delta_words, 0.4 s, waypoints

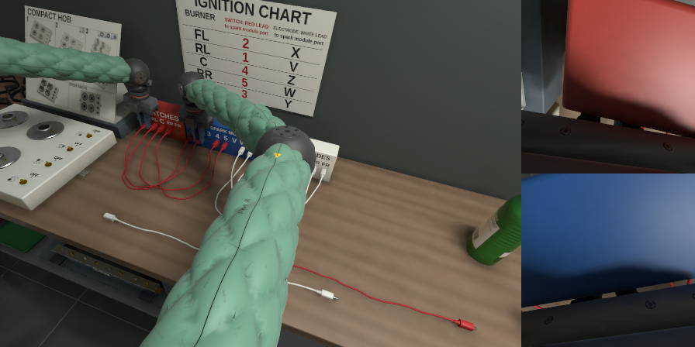R -188 611 810, 0 100 0, 95 0 -32, 14. L -405 610 885, -8 100 3, 94 8 -32, 14. Base. Camera 663, 5 69 72, 100 -7 0

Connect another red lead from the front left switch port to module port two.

R right 4 up 3 away 12 tipaway 1 close 14 L right 4 up 2 away 11 tipaway 1 close 14 B499500500
